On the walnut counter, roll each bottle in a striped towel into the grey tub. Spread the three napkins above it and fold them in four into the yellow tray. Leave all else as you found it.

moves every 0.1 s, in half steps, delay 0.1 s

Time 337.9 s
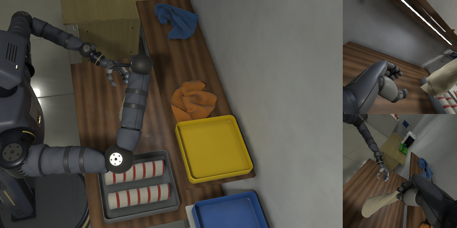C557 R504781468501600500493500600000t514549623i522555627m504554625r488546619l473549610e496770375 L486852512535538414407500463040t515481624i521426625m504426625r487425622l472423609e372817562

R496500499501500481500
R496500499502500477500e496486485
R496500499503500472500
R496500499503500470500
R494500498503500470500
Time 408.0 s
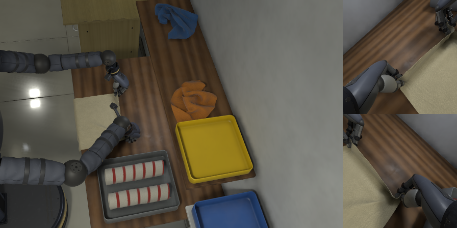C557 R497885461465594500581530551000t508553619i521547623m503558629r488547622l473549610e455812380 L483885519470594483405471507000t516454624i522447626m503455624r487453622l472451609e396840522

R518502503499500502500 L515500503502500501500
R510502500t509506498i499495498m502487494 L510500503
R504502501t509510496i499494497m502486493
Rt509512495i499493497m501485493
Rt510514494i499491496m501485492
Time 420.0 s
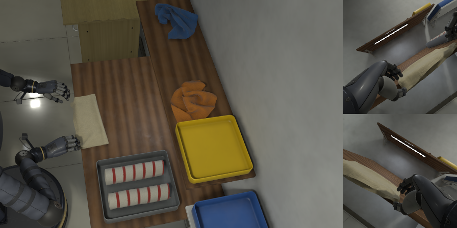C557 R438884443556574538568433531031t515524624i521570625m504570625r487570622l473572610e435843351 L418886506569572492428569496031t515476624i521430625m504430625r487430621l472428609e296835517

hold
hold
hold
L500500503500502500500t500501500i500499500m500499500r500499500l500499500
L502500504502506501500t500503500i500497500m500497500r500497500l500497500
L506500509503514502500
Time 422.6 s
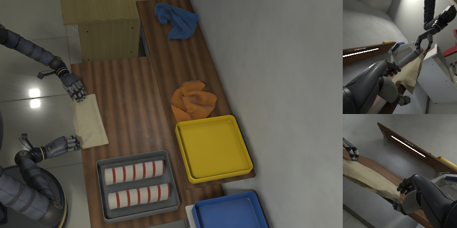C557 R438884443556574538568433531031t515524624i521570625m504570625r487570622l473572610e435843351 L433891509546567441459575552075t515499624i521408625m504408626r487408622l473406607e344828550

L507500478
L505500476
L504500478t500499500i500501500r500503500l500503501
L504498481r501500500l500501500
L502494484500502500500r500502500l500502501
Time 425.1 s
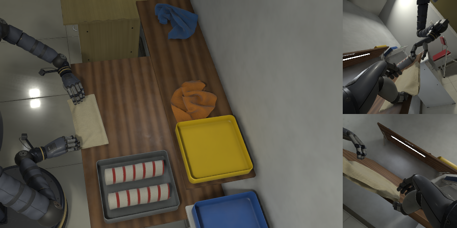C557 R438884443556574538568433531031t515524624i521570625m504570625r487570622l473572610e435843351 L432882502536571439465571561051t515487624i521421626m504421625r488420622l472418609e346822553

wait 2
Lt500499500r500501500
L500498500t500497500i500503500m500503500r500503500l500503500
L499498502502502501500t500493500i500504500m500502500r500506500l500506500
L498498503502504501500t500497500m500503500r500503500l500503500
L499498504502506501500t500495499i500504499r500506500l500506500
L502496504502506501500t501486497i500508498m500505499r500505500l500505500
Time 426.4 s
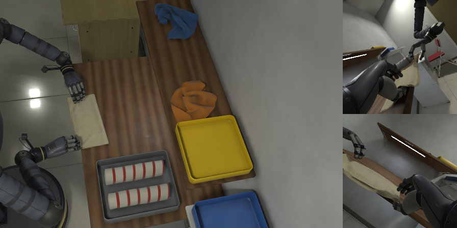C557 R438884443556574538568433531031t515524624i521570625m504570625r487570622l473572610e435843351 L433882504529573438469569566030t515474624i521430625m504428625r488430622l472428609e350822553

L518502509503506500500t500500501i500501500m499500500
L518502506502506501500t500498500i500503500m500502500r500504500l500504500
L518502506502506501500t499508502i500498501m500502501r500499500l500499500
L520504507502508501500
L520502507502508501500t500504501i500499500m500502500r500498500
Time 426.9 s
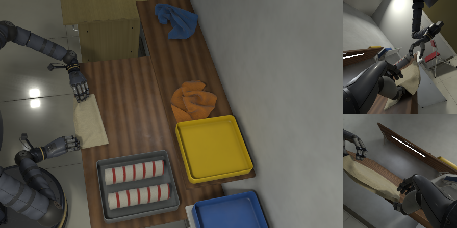C557 R438884443556574538568433531031t515524624i521570625m504570625r487570622l473572610e435843351 L438883506525574438473567569024t515471624i521433625m504431625r488433622l472431609e356825551

L518502506
L515502506500504500500
L509500504500504500500
L506500502
hold
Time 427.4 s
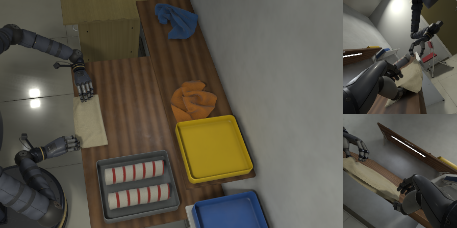C557 R438884443556574538568433531031t515524624i521570625m504570625r487570622l473572610e435843351 L442883507522574437476567570026t515474625i521433625m504432625r488432622l472430609e361827550

hold
hold
L502500501500502500500t500499500i500501500m500501500r500501500l500501500
Lt500497500i500503500m500503500r500503500l500503500
L506502499501504498500t500493499i500502500m500501500r500505500l500505500
L507504500501504498500t500496500i500502500m500503500r500503500l500503500
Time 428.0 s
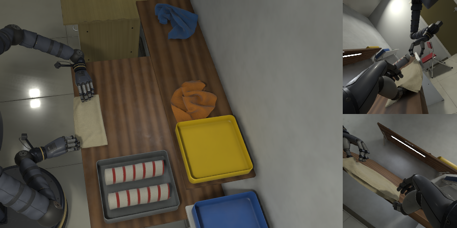C557 R438884443556574538568433531031t515524624i521570625m504570625r487570622l473572610e435843351 L442884507521574437476567571023t515472625i521434625m504434625r488434622l472432609e362827549

L506504502500504500500t500495499i500502500m500501500r500505500l500505500
L505504504500504500500t501487496i500507498m500504499
L503504502500504500500t500498500i500504500m500505500
L500502503t499500501r500503500l500503500
L500502503500502500500i500501501m500504500
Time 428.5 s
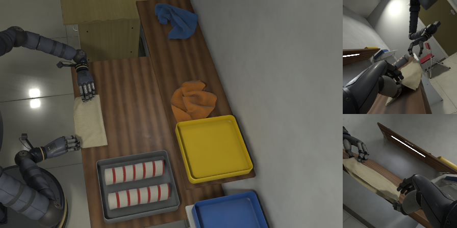C557 R438884443556574538568433531031t515524624i521570625m504570625r487570622l473572610e435843351 L443885508519574436479567571008t516463623i521440625m504439625r488440622l473438609e365828548

L500502503t500499501i500503500m500505500r500505500l500505500
Lt500497500i500504500r500505500l500505500
L500502500t500496500i500504500m500504500r500505500l500505500
Lt500496500i500504500m500505500r500505500l500505500
Lt500496500i500505500m500505500r500505500l500505500
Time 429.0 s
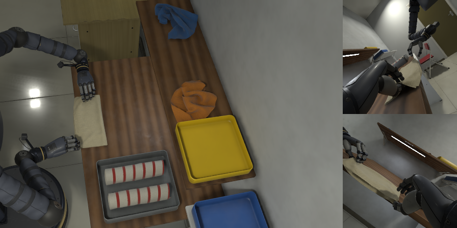C557 R438884443556574538568433531031t515524624i521570625m504570625r487570622l473572610e435843351 L443885508518574436480567572001t515461624i521444625m504445625r487447622l472445609e366829548

Lt500496500i500505500m500505500r500506500l500505500
Lt500494500i500506500m500506500l500504500
Lt500495499i500507498
Lt501489497i499507498m500504498
Lt502474490i498514495m501508495
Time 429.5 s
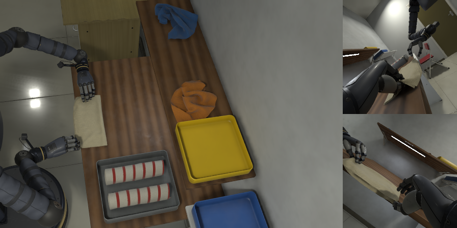C557 R438884443556574538568433531031t515524624i521570625m504570625r487570622l473572610e435843351 L443885508518574436480567572000t515462626i522447626m504449627r487453622l472451609e366829548

Lt504462481i497520491m501512493
Lt505460478i497523489m501513493
Lt505460479
hold
hold
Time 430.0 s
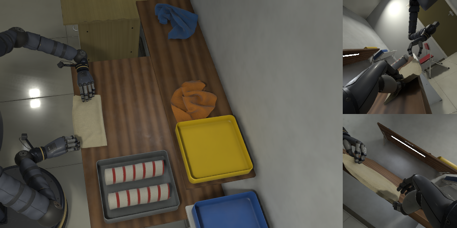C557 R438884443556574538568433531031t515524624i521570625m504570625r487570622l473572610e435843351 L443885508518574436480567572000t517459625i523448626m508448627r487453622l472451609e366829548

hold
hold
L502490491504502501500
L503482482510502503500
L505476476514500505500
L503474475515500503500
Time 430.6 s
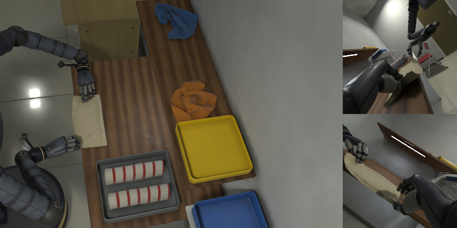C557 R438884443556574538568433531031t515524624i521570625m504570625r487570622l473572610e435843351 L444883506517578439479563575000t517459625i523447626m508448627r487453622l472451609e365826550

L505472474515500503500
L506470472516500505500
L507468468518500506500
L508468466519500504500
L509468464519502504500
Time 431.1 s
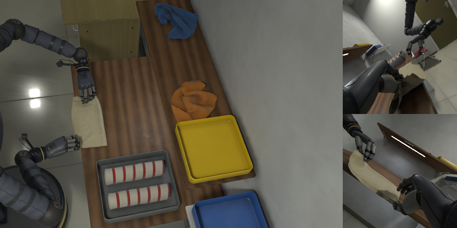C557 R438884443556574538568433531031t515524624i521570625m504570625r487570622l473572610e435843351 L445876499513587452477550584000t518459625i523447626m508448628r487453622l472451609e364819553

L506468465519502504500
L507468463521500505500
L509470462522500507500
L510472460522500507500
L508474459522500507500
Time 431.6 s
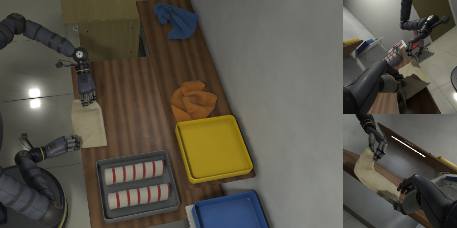C557 R438884443556574538568433531031t515524624i521570625m504570625r487570622l473572610e435843351 L447868490508595470476531592000t518458625i523446627m509447628r487453622l472451609e370812554

L508476459522502507500
L509480457522502507500
L508488456522502507500
L509496457522500507500
L508504459524500505500
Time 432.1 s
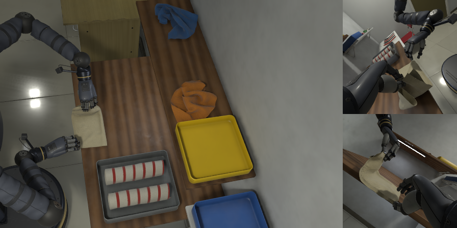C557 R438884443556574538568433531031t515524624i521570625m504570625r487570622l473572610e435843351 L449864479502599490475510596000t518458625i523446627m509447628r487453622l472451609e382809552

L508514459524500505500
L508520459524500505500
L508524459524500505500
L510526460522500507500e560496462
L509526462522502507500
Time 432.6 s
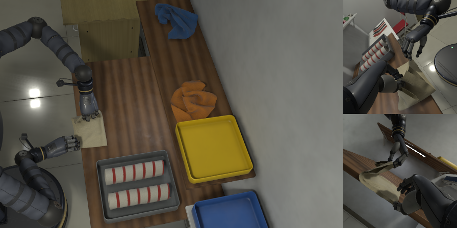C557 R438884443556574537568433531031t515524624i521570625m504570625r487570622l473572610e435843351 L452868469497599512475488596000t518458625i523446627m509447628r487453622l472451609e397808543

L509526462521502505500
L506528462521500505500
L506530465520500503500
L508530466520500503500
L507530468519500504500
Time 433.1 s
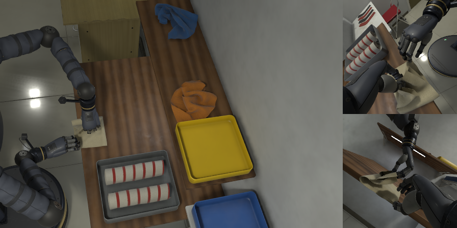C557 R438884443556574538568433531031t515524624i521570625m504570625r487570622l473572610e435843351 L454876460493595531477468592000t518458625i523446627m509447628r487453622l472451609e410810531

L505528469516502505500
L506526472515502503500
L505526474515500503500
L503524475515500503500
L504520478512500501500
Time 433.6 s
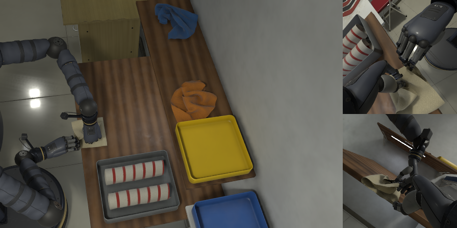C557 R438884443556574538568433531031t515524624i521570625m504570625r487570622l473572610e435843351 L455883453489589545479454586000t518458625i523446627m509447628r487453622l472451609e419812518

L502512487507500500500
hold
hold
hold
hold
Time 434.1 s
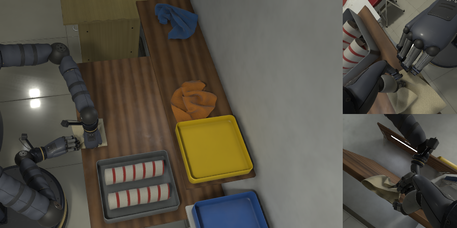C557 R438884443556574538568433531031t515524624i521570625m504570625r487570622l473572610e435843351 L455885451488586549479450584000t518458625i523446627m509447628r487453622l472451609e420812515

hold
hold
R500500503t500499500r500501500
R499500504
R500500510498502499500
R500500513i500501500m500501500l500501500e503502520
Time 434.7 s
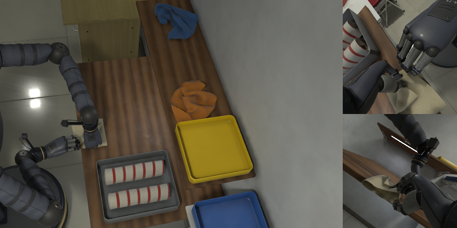C557 R438884444556574537568433531031t515523624i521570625m504570625r487571622l473572610e435844352 L455885451489587549479450584000t518458625i523446627m509447628r487453622l472451609e420812515

R501500518496504499500
R502500521496504499500
R501500526496506499500 L500500500
R503500527494506498500
R503500527494506498500
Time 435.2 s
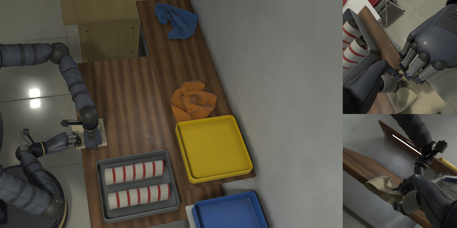C557 R439884449558574532568433530032t515523624i521571625m504571625r487571622l473573610e434846360 L455885451489587549479450584000t518458625i523446627m509447628r487453622l472451609e420812515

R502500524497504498500t500499500r500501500
R501500518497504498500
R502500514
R502500511498502499500
R500500507e503498512
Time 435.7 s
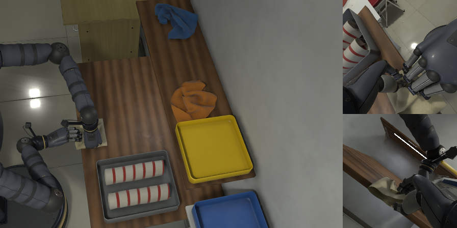C557 R440884454561574528568433530033t515523624i521571625m504571625r487572622l473573610e433848365 L455885451489587549479450584000t518458625i523446627m509447628r487453622l472451609e420812515

hold
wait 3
R500500500
R500502500
R500504500
R500506500
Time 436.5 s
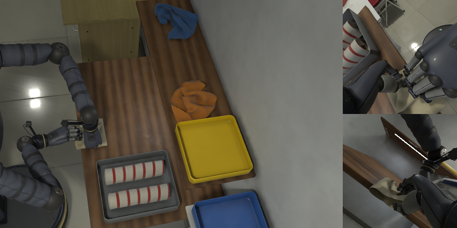C557 R440884455561574527568433530033t515522624i521571625m504571625r487572622l473573610e434848366 L455885451489587549479450584000t518458625i523446627m509447628r487453622l472451609e420812515

R500508500
R500508500
R500510500
R500510500
R500510500
